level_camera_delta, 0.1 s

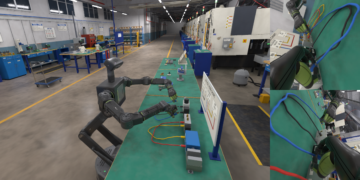R 295 680 1124, 52 85 3, 22 -17 96, 0, tips 17 36 106, 19 55 107, 7 46 62, -10 43 56, -22 42 51. L 361 680 1381, 44 85 -28, 26 17 95, 3, tips 19 -33 106, 18 -58 107, 7 -45 63, -10 -43 56, -22 -42 51. Base. Camera 743, -2 36 93, 100 5 0

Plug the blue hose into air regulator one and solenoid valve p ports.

R504501496500500500500t502506497i501495498m500500500r500500500l501500500 L505501498500500500497t500496498i501505497m500500500r500500500l501501501 B500500500
